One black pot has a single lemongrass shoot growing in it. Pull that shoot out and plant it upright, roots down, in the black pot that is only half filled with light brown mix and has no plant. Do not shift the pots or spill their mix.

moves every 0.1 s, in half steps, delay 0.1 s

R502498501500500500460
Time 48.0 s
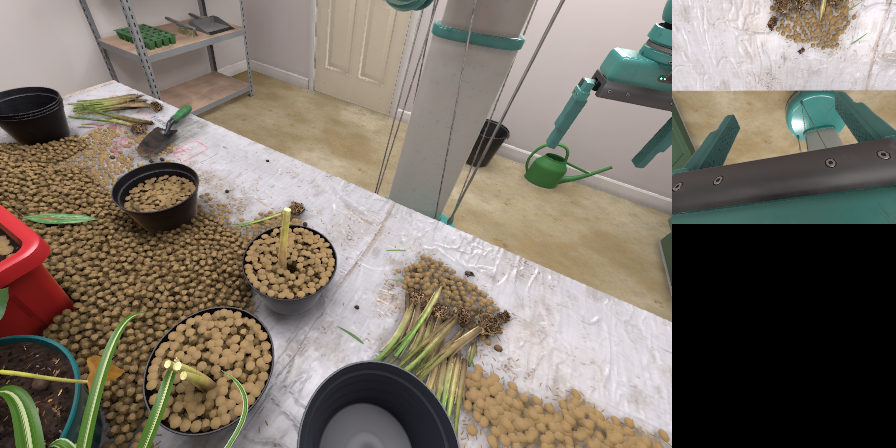C546 R602556349500600500405500530110e571499393

R499498494497498498460
R493496483491492496460
R482492466483488493500
R474488450475484490460
R462484439468484490461
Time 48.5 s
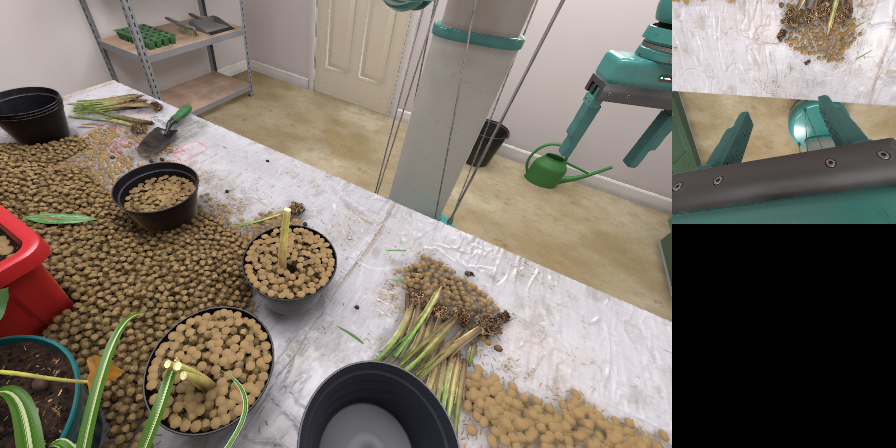C546 R599555342506599489403508522057e565500394

R451482437465484491500
R447486444468488493500
R446490455473494496500
R448492462475496497500
R448492466477498499500
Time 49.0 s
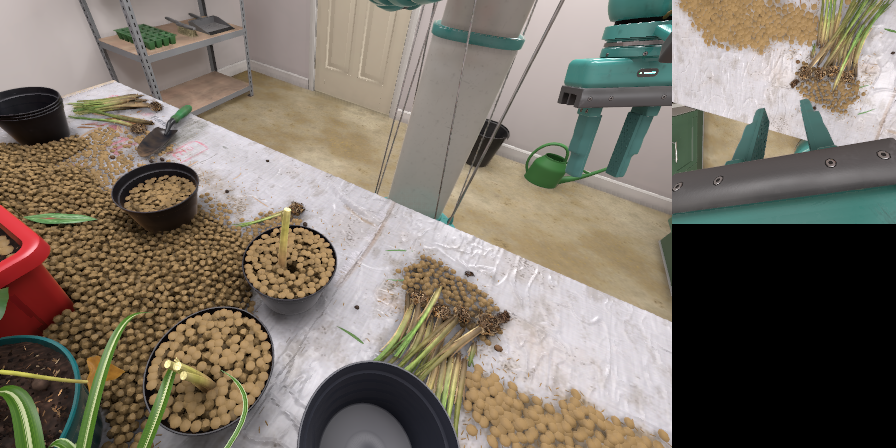C546 R585552328513593465402517510037e552507397

R446496473481500499500e522600500
R441500476483504500500e525584503
R430504478483506503500e515564506
R419506480482506505500e512556508
R405510483481508506500e510556507
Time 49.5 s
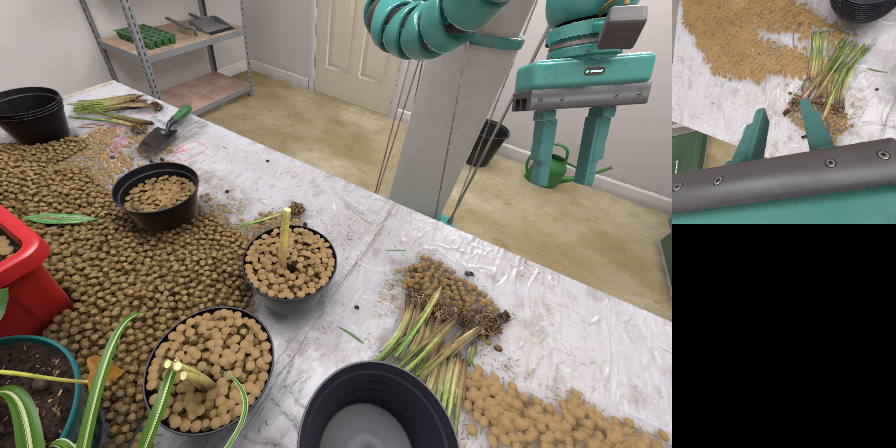C546 R568551321512586450402518509037e555526399

R395518491483512507500e516560501
R391522500486514510500e511556498
R395526508489514512500e500548500
R395530515492516512500
R398530522495516511500
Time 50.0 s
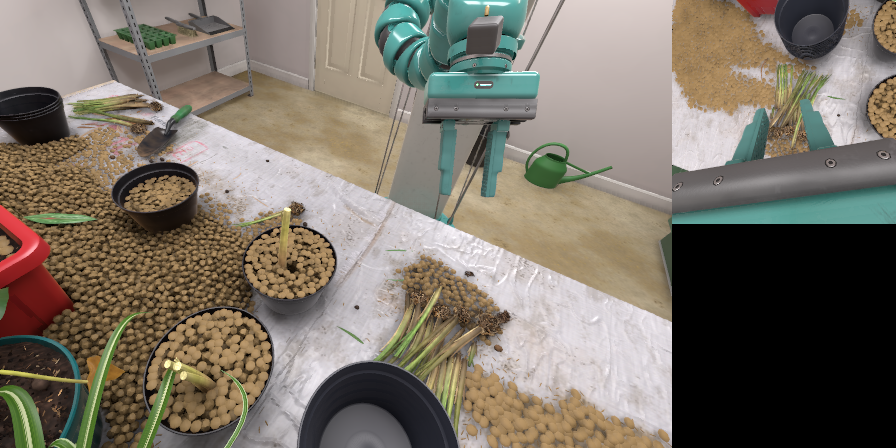C546 R539557321500579439403513518037e556540400

R402536530499516512500
R404534533499516512500
R408536538501516513500e485532511
R412540544504516512500e489530516
R414538547504516512500e486534513
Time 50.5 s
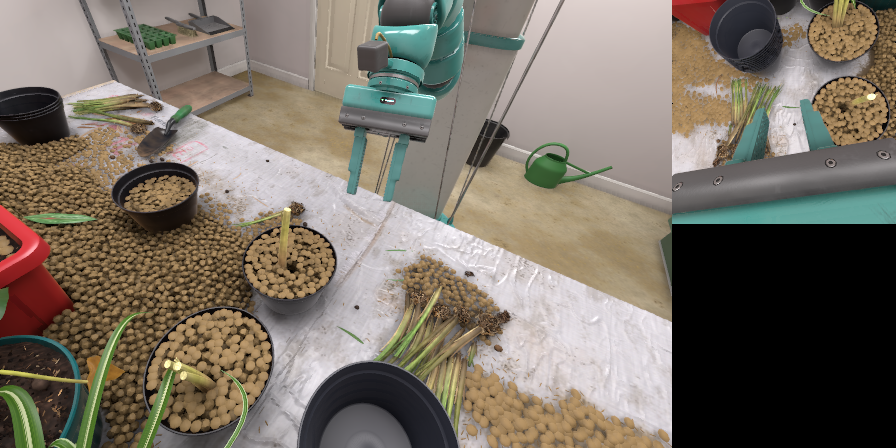C546 R513568330483578440405504531037e552549403

R415538553505516511500e482530512
R423540556508514510500e488528518
R438542545507514507500e483524510
R453530536505510506500e485520507
R478510521502506504500
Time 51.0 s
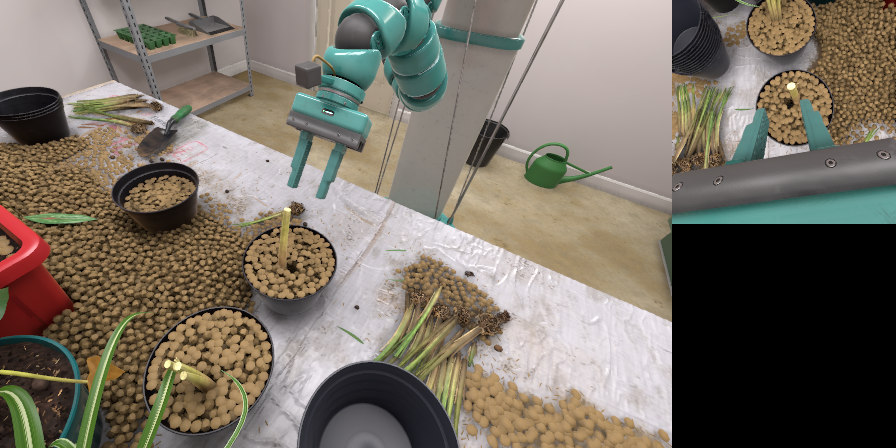C546 R494578342470579447409494542037e549556407

hold
R502498501
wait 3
R503496502
R505496503
hold
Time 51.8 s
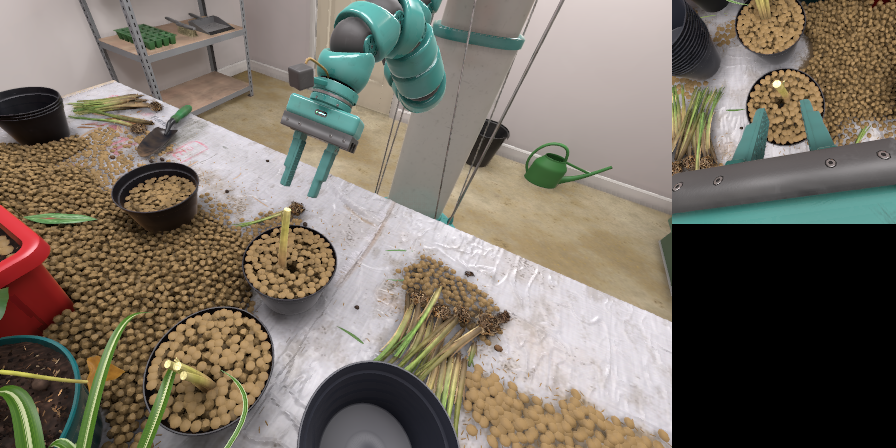C546 R493578343469579447410494543037e549556407

hold
hold
R498510492500500500489
R492526480
R483546469
R480562459
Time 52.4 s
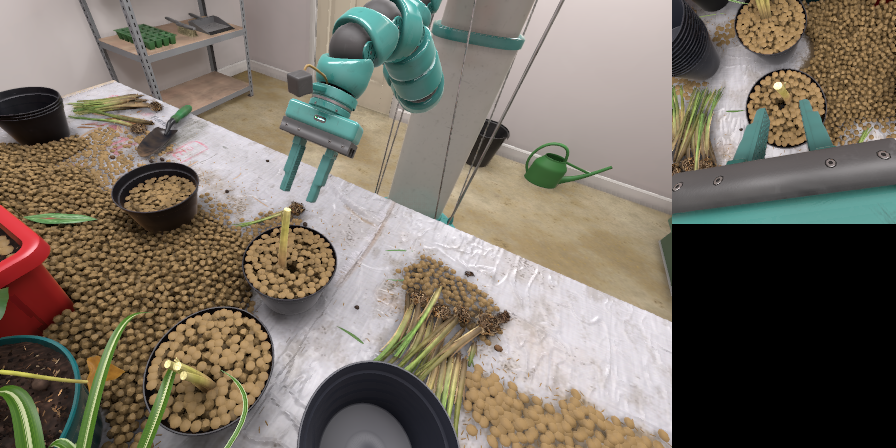C546 R491582340469579447410494543026e545559407

R478566458500498500500
R480562459
R486546471
R491530482498500499500
R498514492
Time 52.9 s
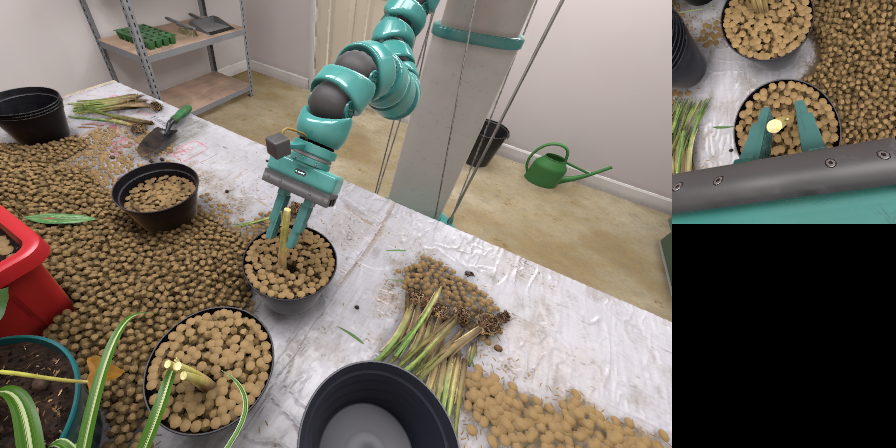C546 R486597330470580448410494543026e535565407

hold
hold
hold
hold
R502498501500500500482
hold
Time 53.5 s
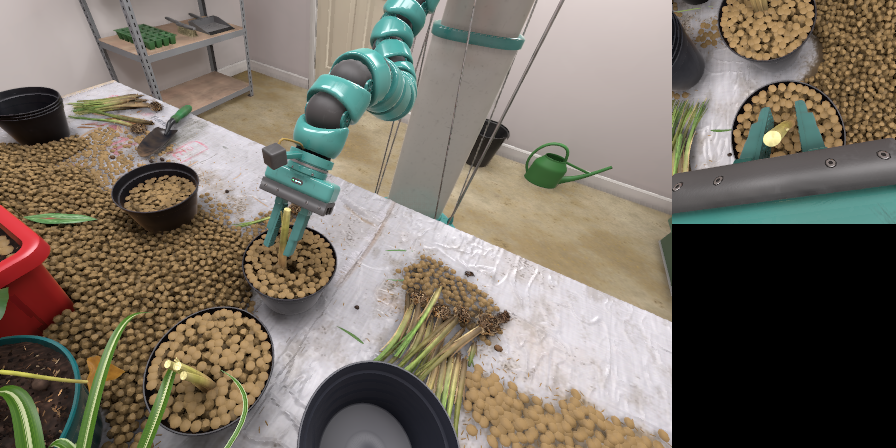C546 R486599330470580448410494543026e535566407

hold
R502496501
hold
hold
hold
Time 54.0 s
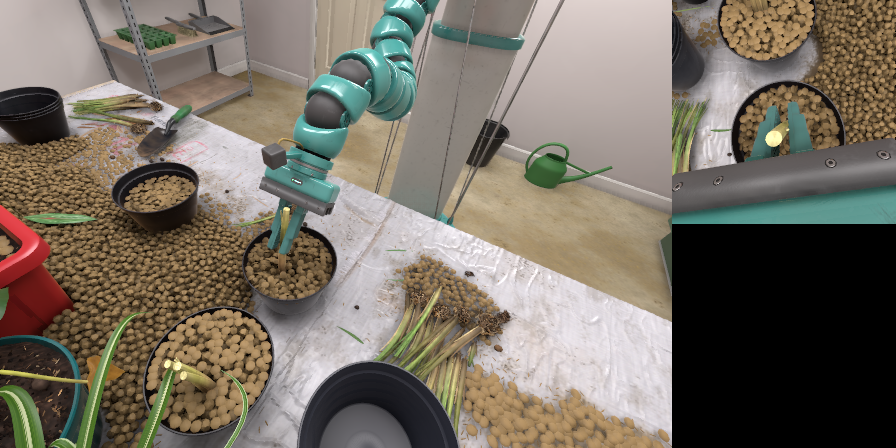C546 R485599330470580448410494543010e535565407

hold
hold
hold
hold
R502498501499500502496
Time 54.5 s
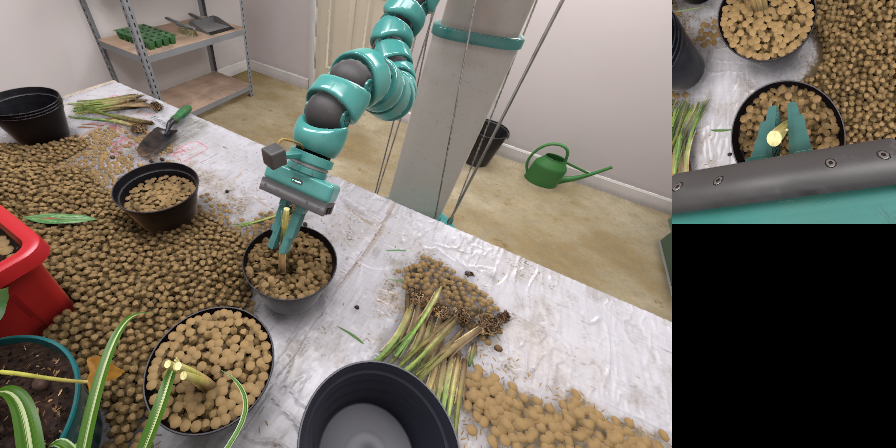C546 R486598330470580448410494543009e535565407

R502496501499500502508
R502492501
R502486501
R505478503
R508472503
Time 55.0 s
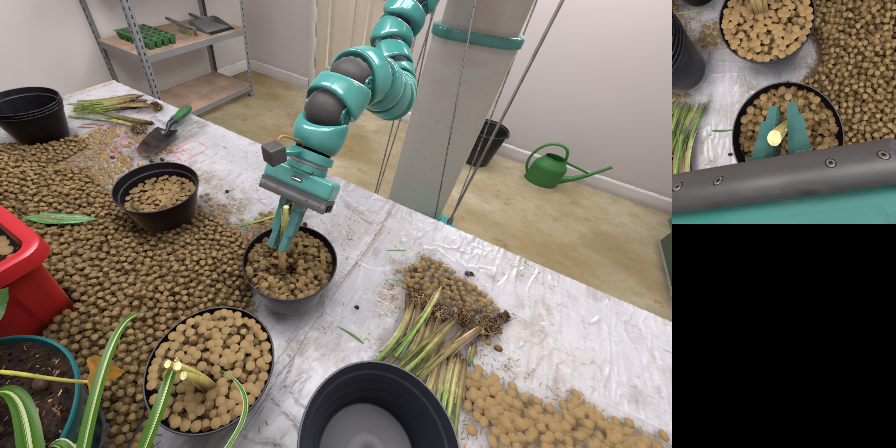C546 R486596330470579447410494543009e535564406

R508468503
R507466505
R508466506
R508468506
R509466504
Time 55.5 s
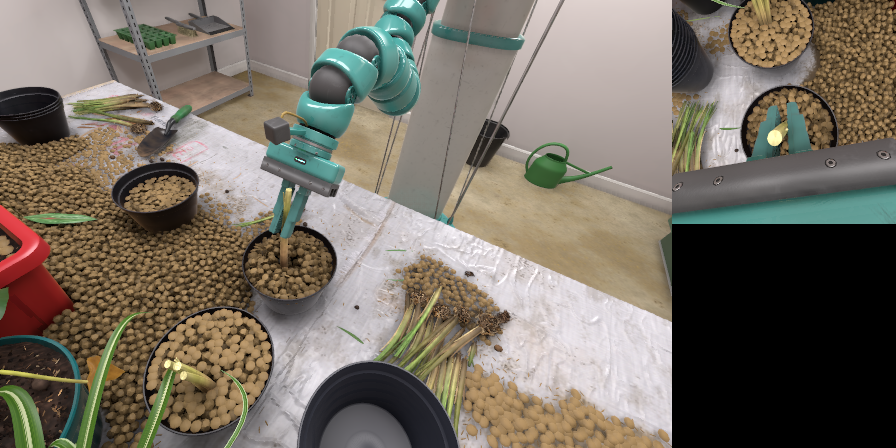C546 R487588331470579447410494543009e536560405

R508466503
R507468505
R507468505
R507468505
R505468503
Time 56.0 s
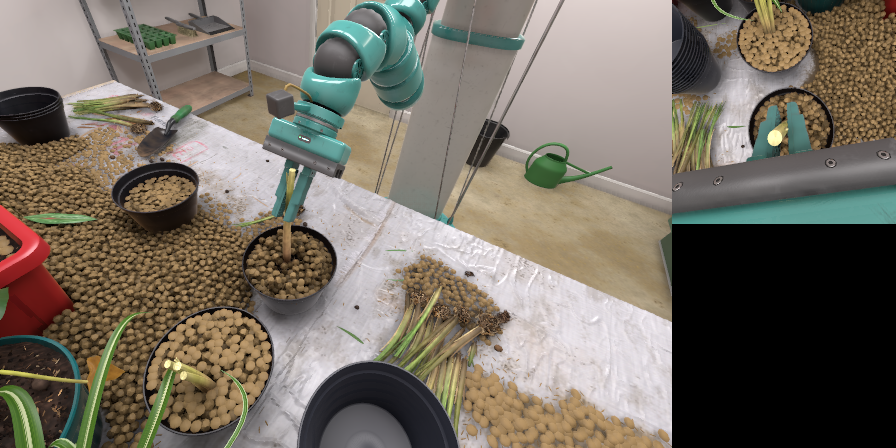C546 R488580332470579447410494543009e537555404

R503466502
R503464502
R503464502
R506466502
R506470502
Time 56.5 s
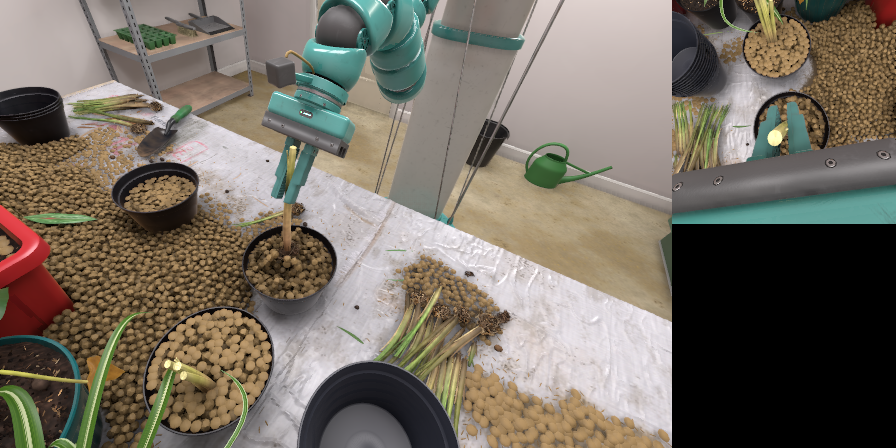C546 R488571332470579447410494543009e536550403

R503478502
hold
hold
hold
hold
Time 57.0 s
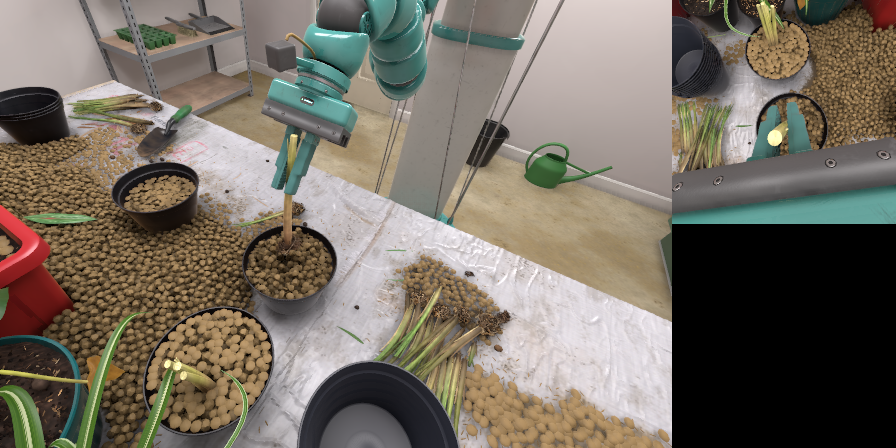C546 R488569332470579447410494543009e536548403

R490496508
R473496518500502500500
R448496532500506500500
R432496543500510500500e453496519
R419494551501512498500
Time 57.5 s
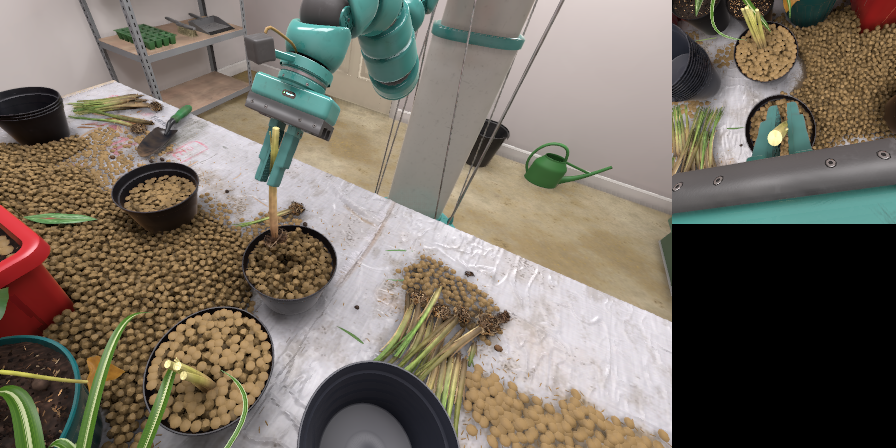C546 R478569338468579449412494547009e529548405

R413494556501514498500
R407494557500516500500
R408494556500518500500
R407492557500518500500
R407492557500518500500
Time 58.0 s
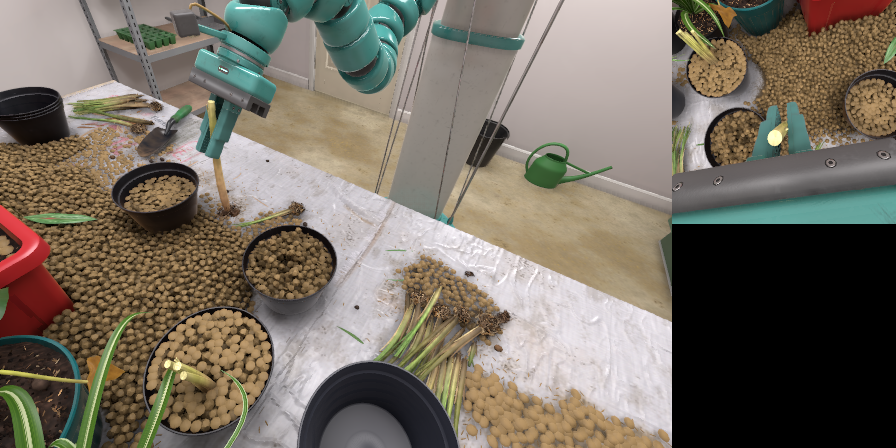C546 R453568352462580454419495559009e512547411

R407494557500518500500
R410494557500518500500
R409494558500518500500
R409496558499518502500
R410506557499516502500
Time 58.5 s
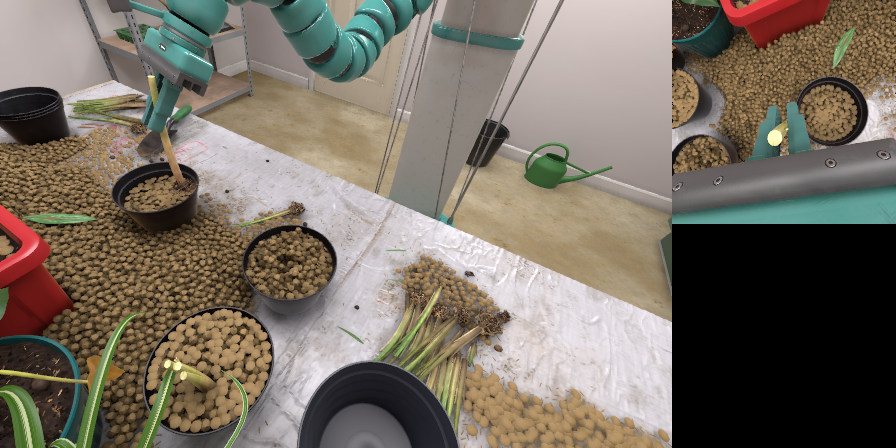C546 R428567367455580461430495571009e493546420

R415522553500514500500
R436548541500514500500
R462568527500512500500
R486572513
R497556505499502502500
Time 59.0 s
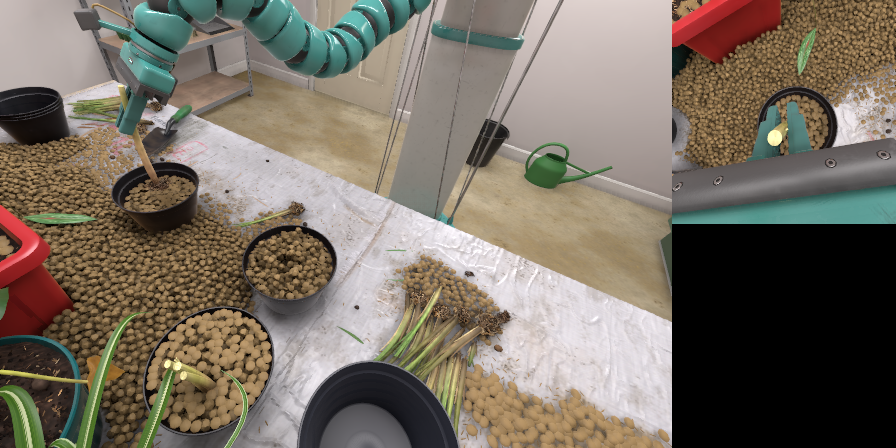C546 R413581376452581467438495579009e484552426

R501536498
R505524496
R511520495
R516518499
R513516506
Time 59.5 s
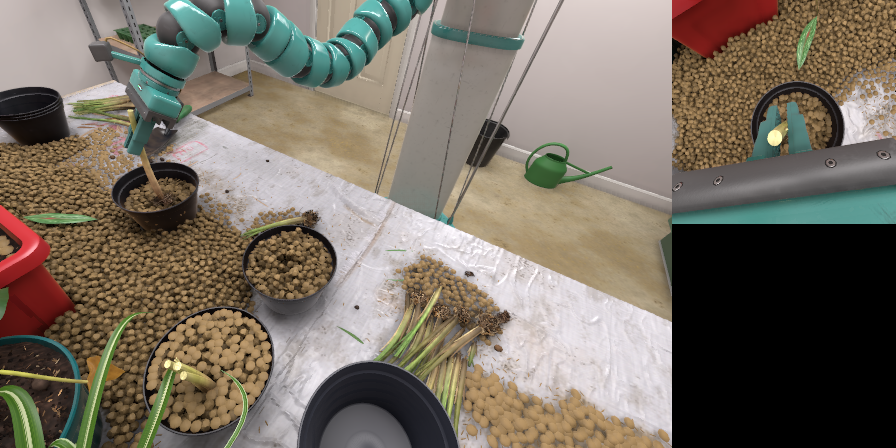C546 R414588375451580466438495579009e487558426

R503514514
R493514514
R484514509
R485514497
R491512489
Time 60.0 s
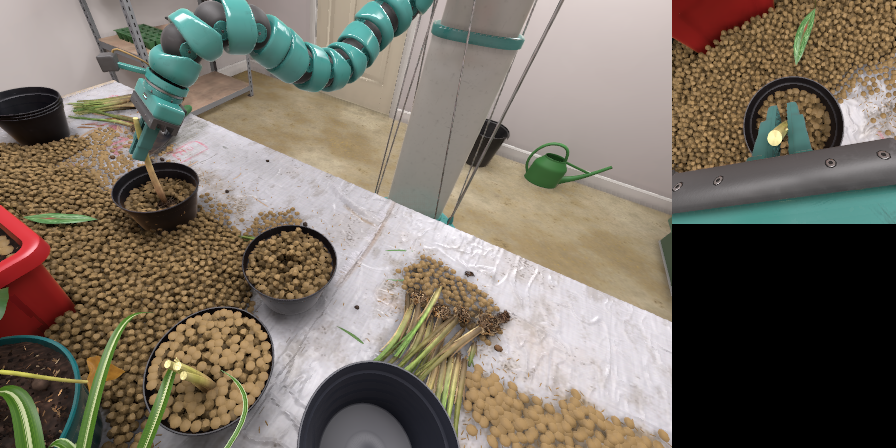C546 R412593376451581466438496579009e485561428

R502510487
R512510489
R517512497
R515510506
R506508512
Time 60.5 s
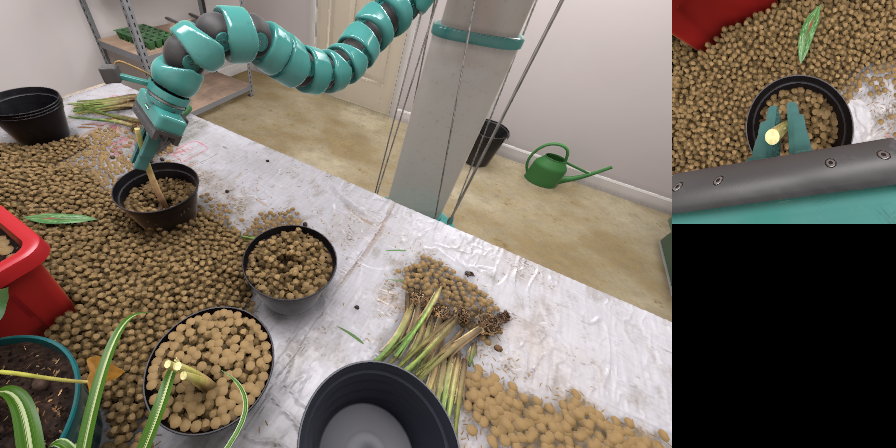C546 R414595375450580466438495579009e488563427

R499510512
R495510507
R496510502e490490508
R498504499e491488503
R500496500
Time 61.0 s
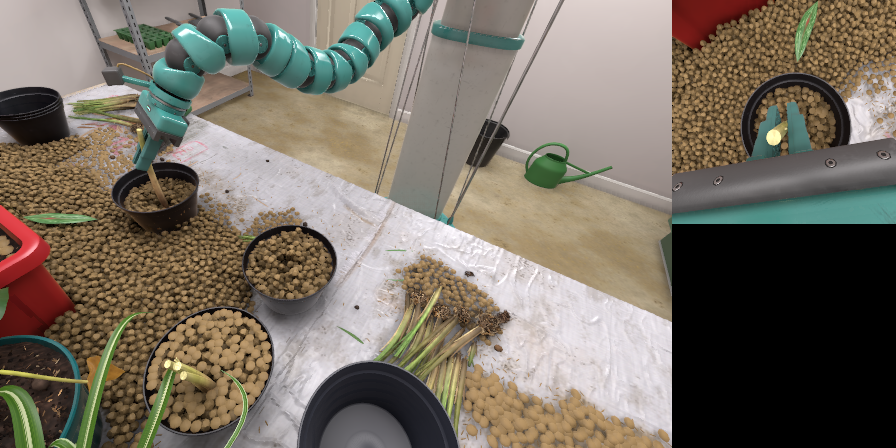C546 R413596376451580466438495579009e487563428

R502490501
R502484501
R502482501
R502482501
hold
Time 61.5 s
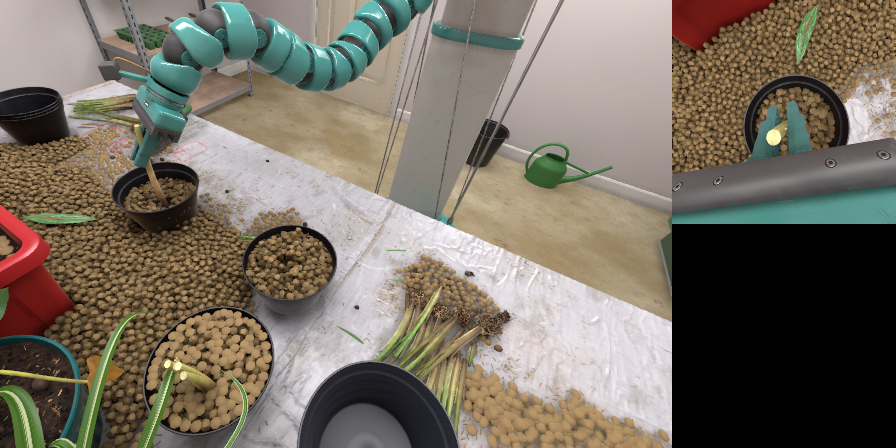C546 R413594376451580466438495579009e487561428

hold
hold
hold
hold
hold
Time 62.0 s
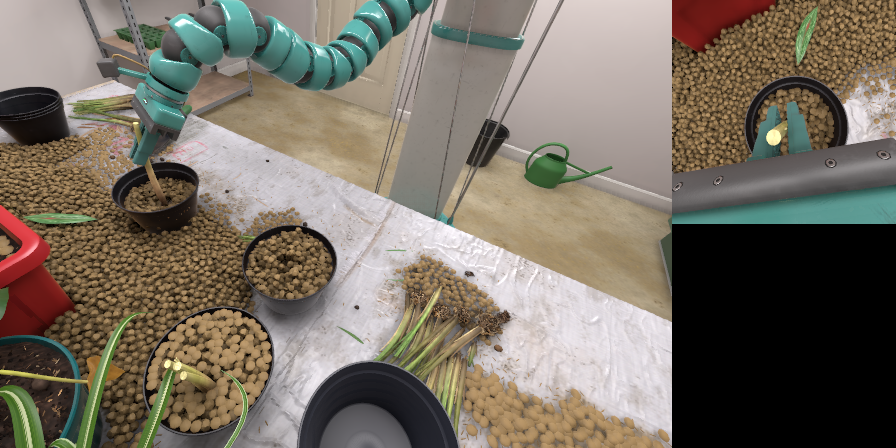C546 R413593376451580466438495579009e487561428

hold
hold
hold
hold
hold
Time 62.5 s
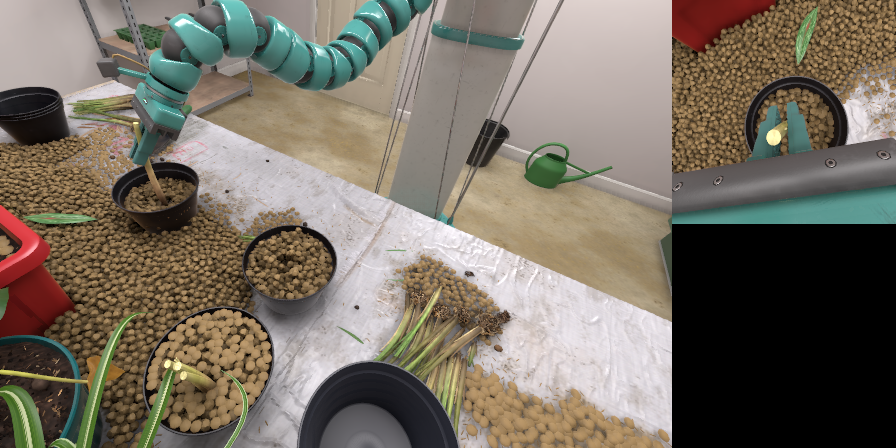C546 R413593376451580466438495579009e487560428

hold
hold
hold
hold
hold
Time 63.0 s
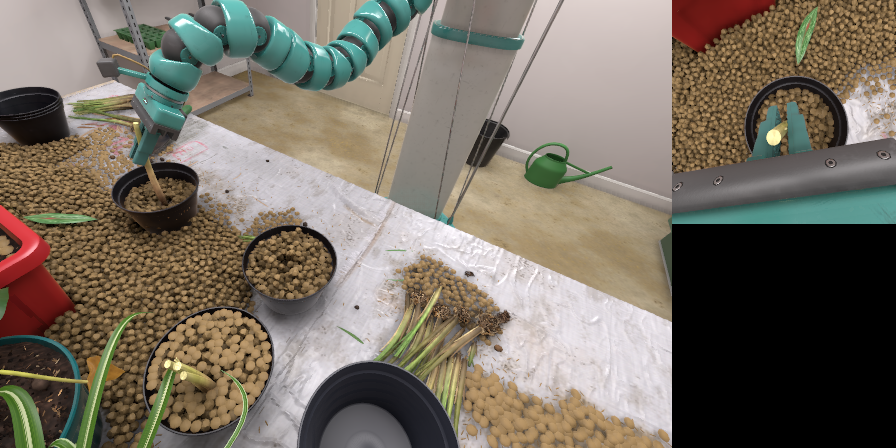C546 R413593376451580466438495579009e487560428

hold
hold
hold
hold
hold
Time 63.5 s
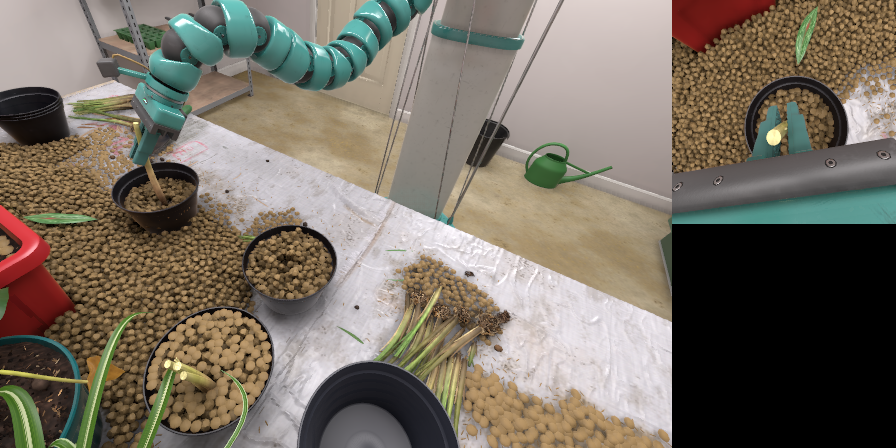C546 R413593376451580466438495579009e487560428

hold
hold
hold
hold
hold
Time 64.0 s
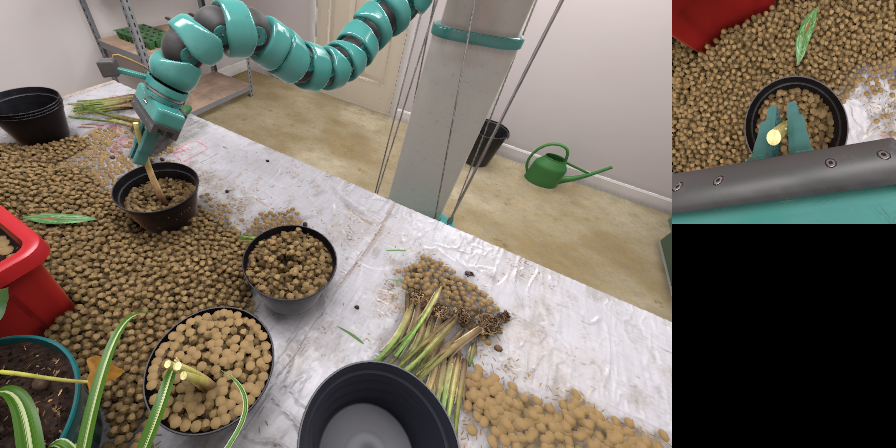C546 R413593376451580466438495579009e487560428

hold
hold
hold
hold
hold
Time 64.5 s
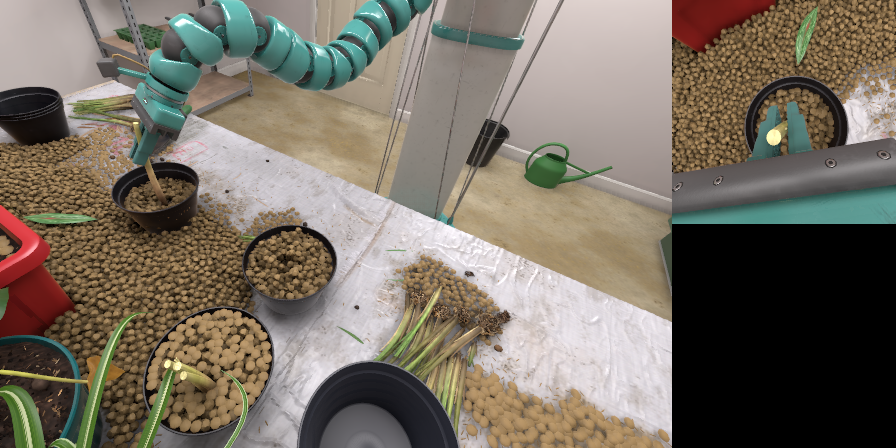C546 R413593376451580466438495579009e487560428

hold
hold
hold
hold
hold
hold
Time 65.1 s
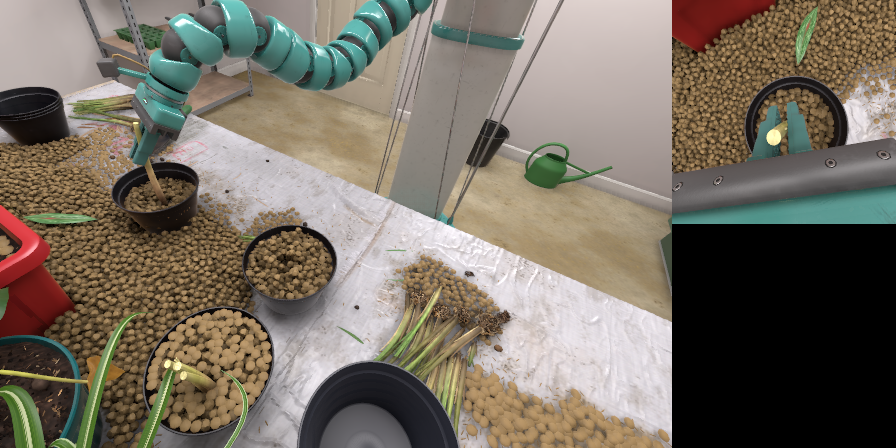C546 R413593376451580466438495579009e487560428

hold
hold
hold
hold
hold
hold
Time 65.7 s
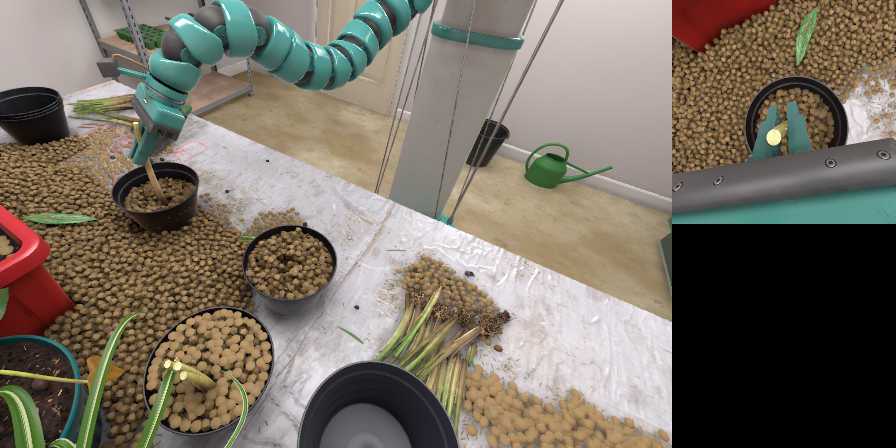C546 R413593376451580466438495579009e487560428

hold
hold
hold
hold
hold
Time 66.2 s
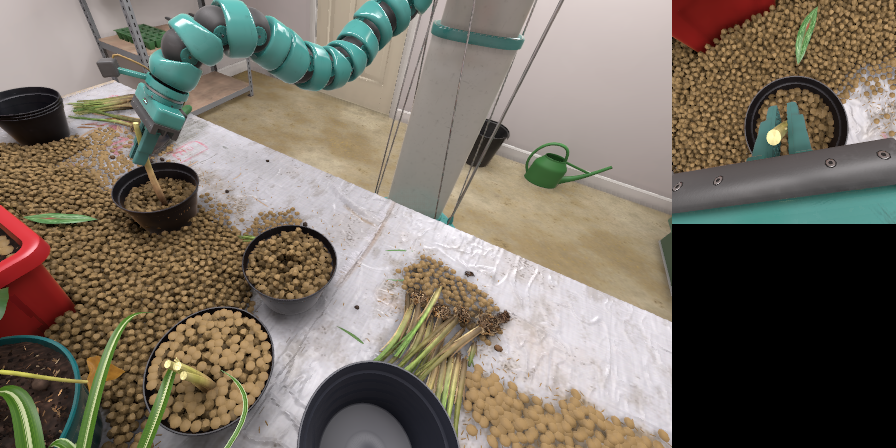C546 R413593376451580466438495579009e487560428

hold
hold
hold
hold
hold
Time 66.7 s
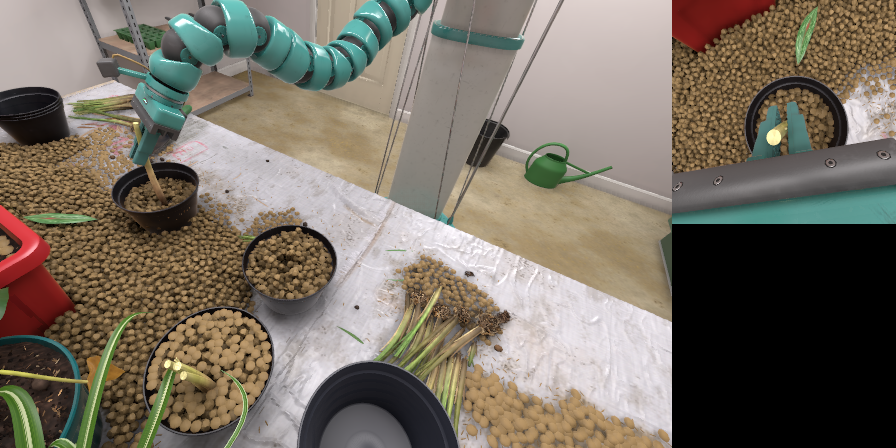C546 R413593376451580466438495579009e487560428

hold
R502496501500500500540
R502496501500500500540
R502498501500500500540
R503498499500500500540
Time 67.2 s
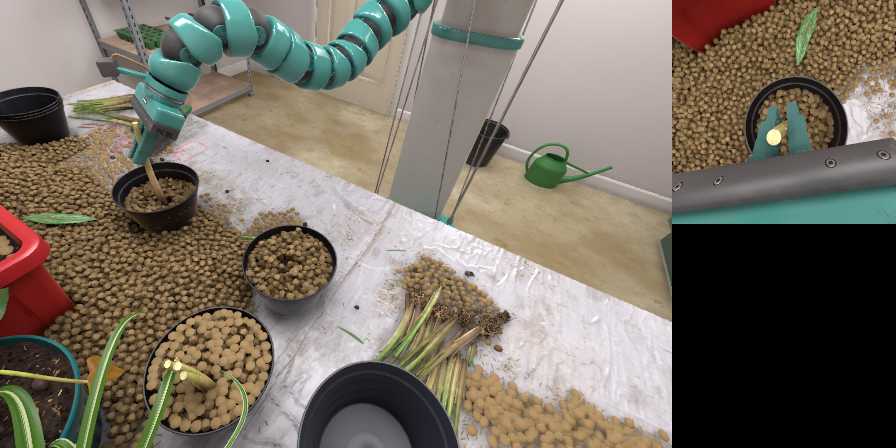C546 R412593376451581467438495579009e486560428

R503496499500500500540
R503496502500500500540
R503498502500500500531
hold
hold
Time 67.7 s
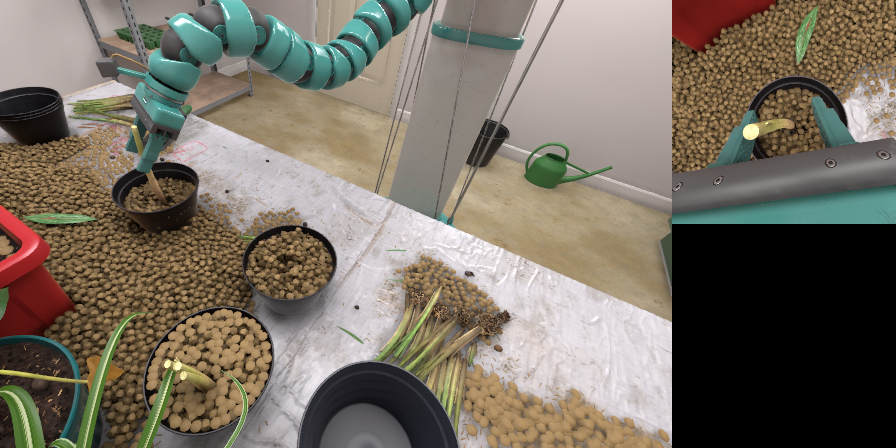C546 R413593376451581467438495579080e486560428

hold
R503494502
R508486506
R516474511
R527458517
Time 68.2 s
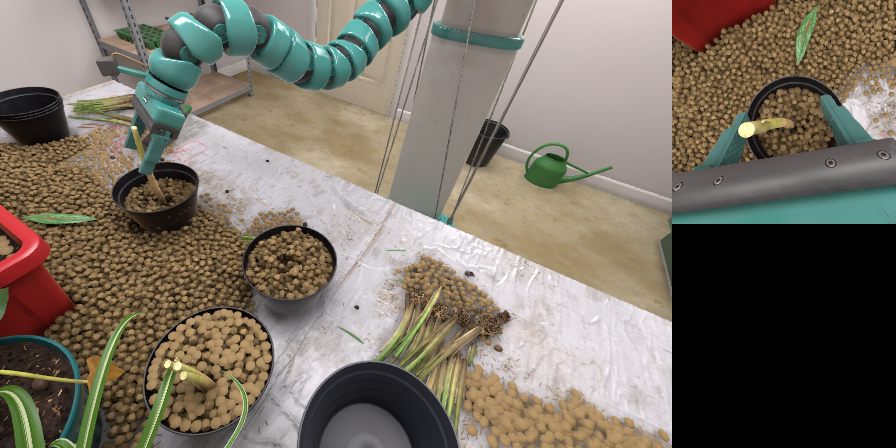C546 R413592376451581467438495579080e488560427

R534446521
R541436526
R544434528
R541436526
R536446522e528464488
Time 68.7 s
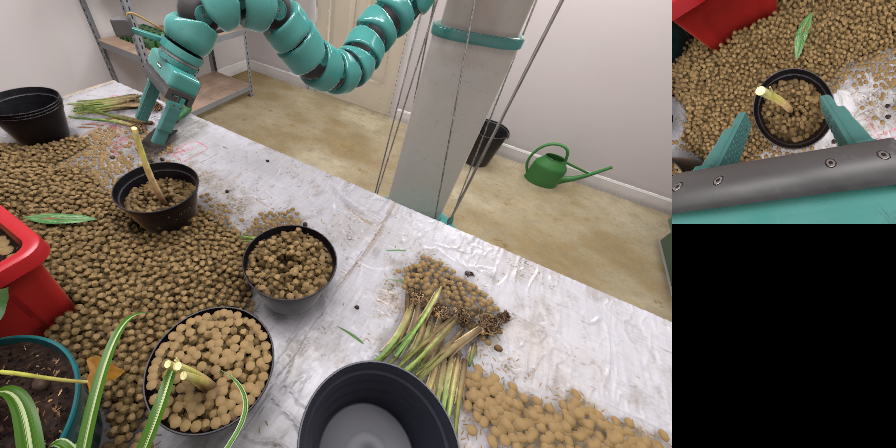C546 R423576382451580466438496579080e495555425

R527462517e527468489
R519474511e516480494
R508488506e503492499
Re503492502
R503500502
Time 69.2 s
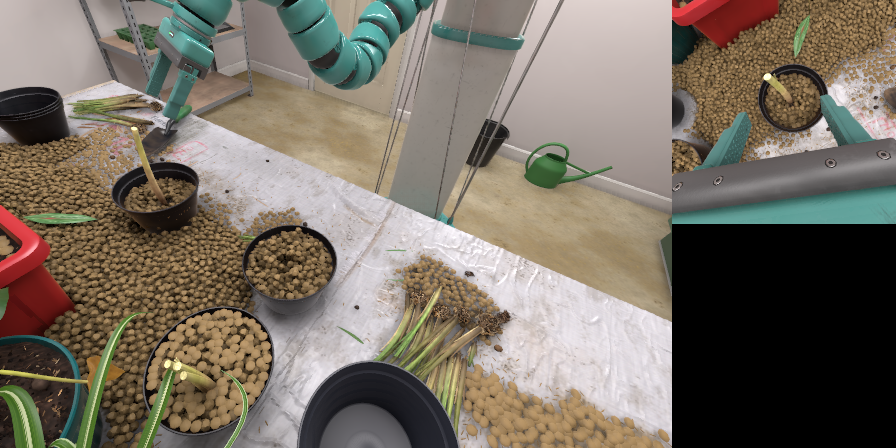C546 R427569385451580467438495579080e500550424

hold
R503492499
R503498502
hold
hold
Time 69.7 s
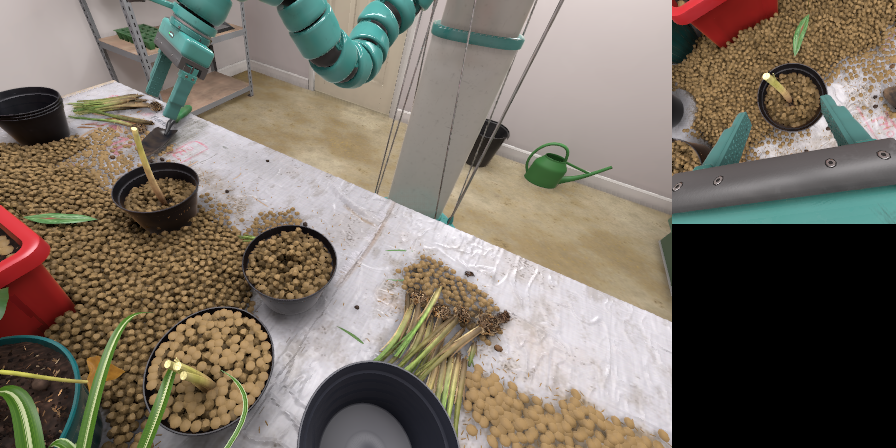C546 R427569386451581467438495579080e500549423

hold
hold
hold
hold
hold
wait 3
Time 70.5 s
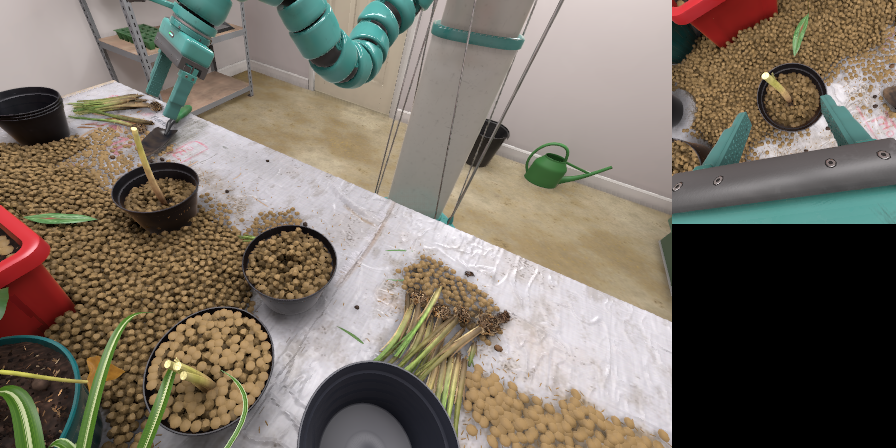C546 R427569386451581467438495579080e500549423

hold
hold
hold
hold
hold
hold
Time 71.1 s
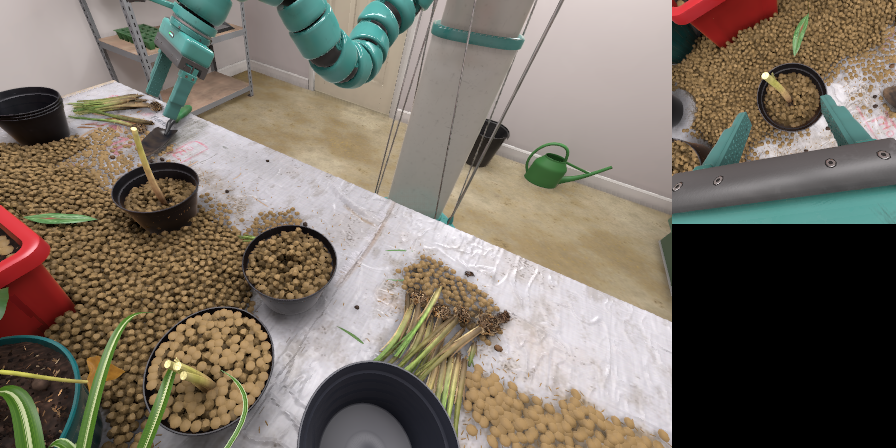C546 R427569386451581467438495579080e500549423

hold
hold
hold
hold
hold
hold
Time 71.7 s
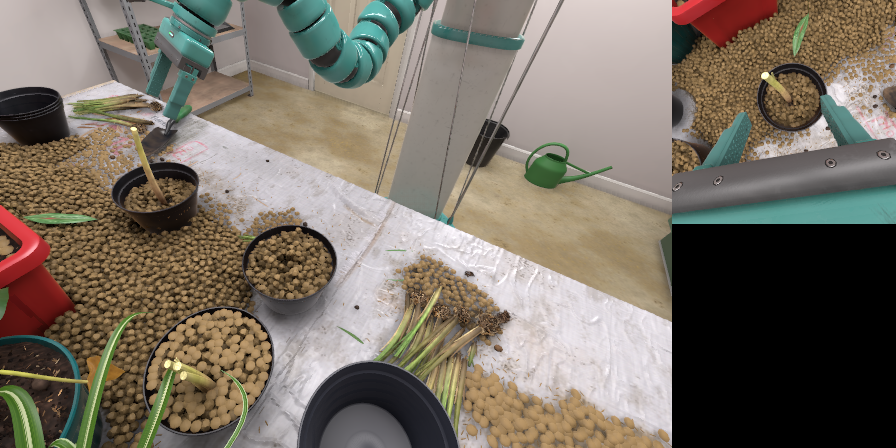C546 R427569386451581467438495579080e500549423

hold
hold
hold
hold
hold
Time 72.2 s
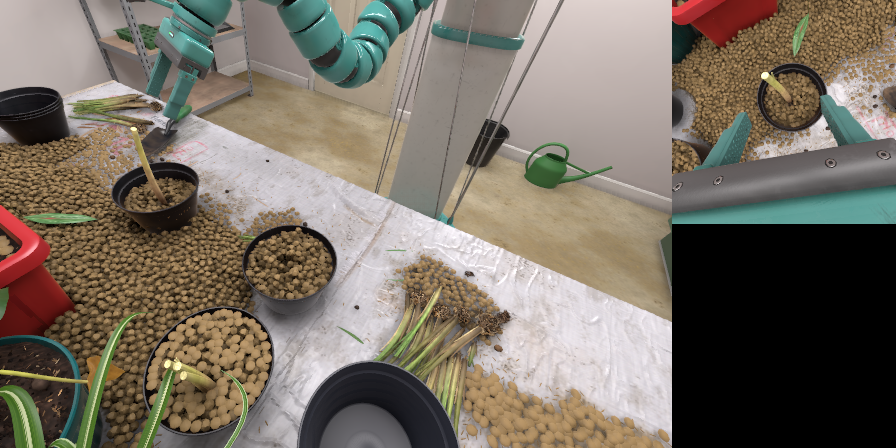C546 R427569386451581467438495579080e500549423

hold
hold
hold
hold
hold
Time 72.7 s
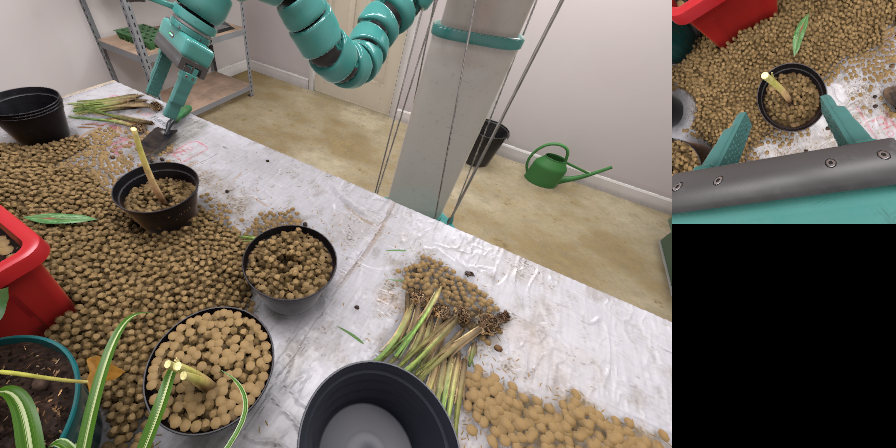C546 R427569386451581467438495579080e500549423

hold
hold
hold
hold
hold
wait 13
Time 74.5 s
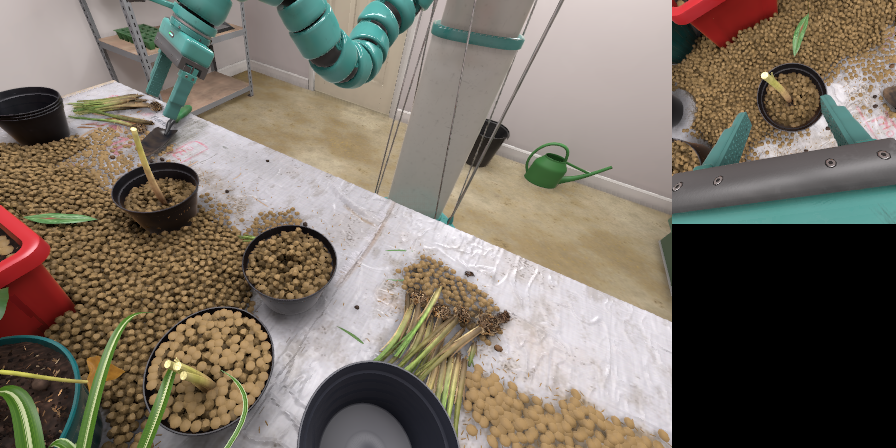C546 R427569386451581467438495579080e500549423

hold
hold
hold
hold
hold
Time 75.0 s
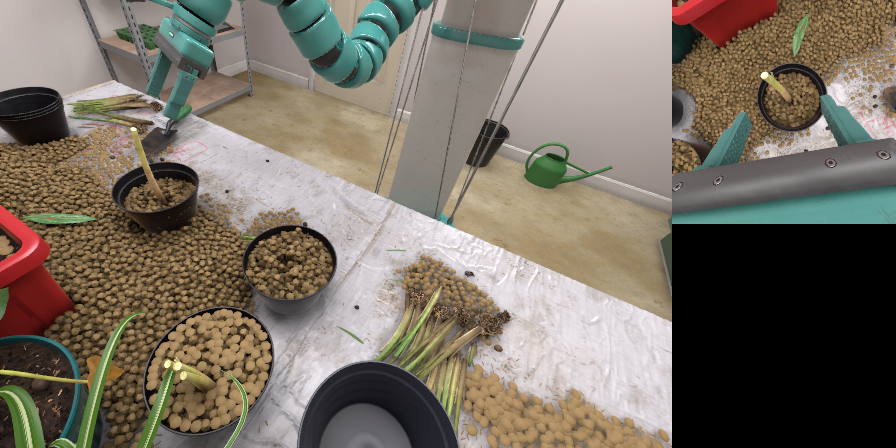C546 R427569386451581467438495579080e500549423

hold
hold
hold
hold
hold
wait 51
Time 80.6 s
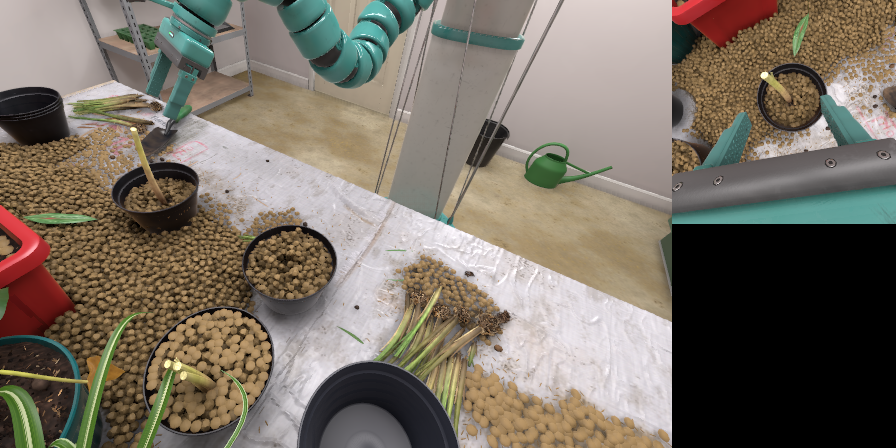C546 R427569386451581467438495579080e500549423

hold
hold
hold
hold
hold
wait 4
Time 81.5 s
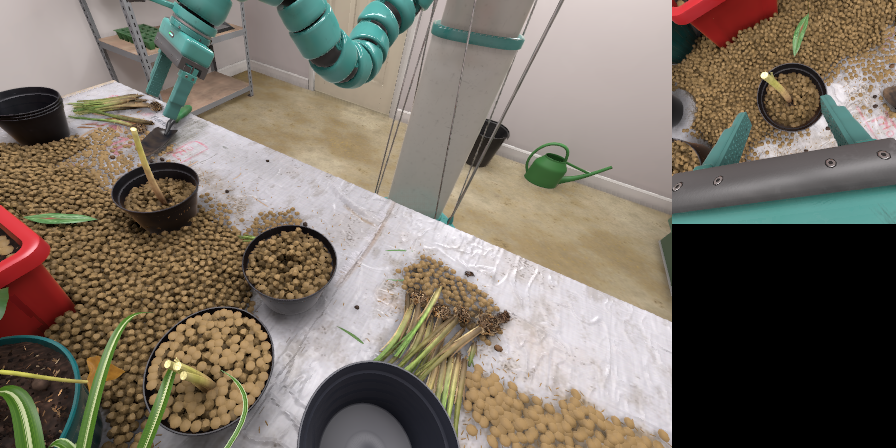C546 R427569386451581467438495579080e500549423

hold
hold
hold
hold
hold
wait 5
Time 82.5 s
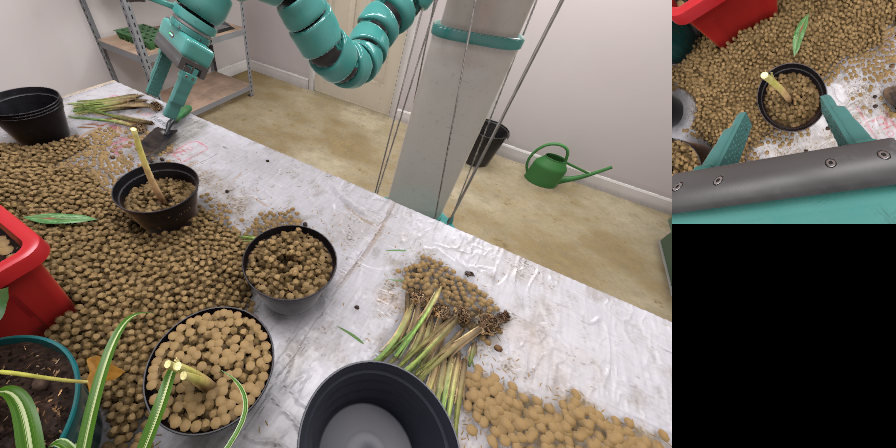C546 R427569386451581467438495579080e500549423

hold
hold
hold
hold
hold
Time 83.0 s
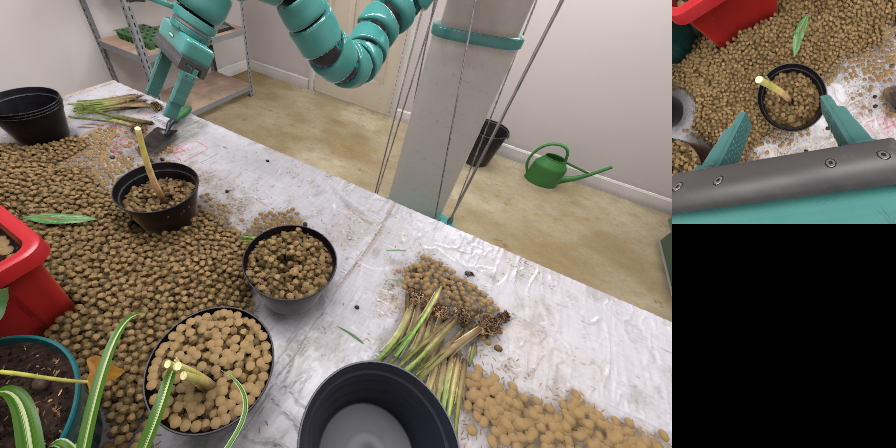C546 R427569386451581467438495579080e500549423

hold
hold
hold
hold
hold
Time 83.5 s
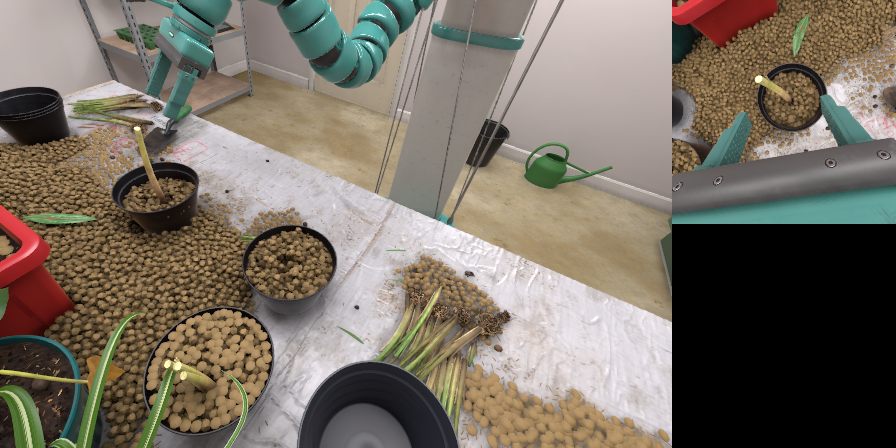C546 R427569386451581467438495579080e500549423

hold
hold
hold
hold
hold
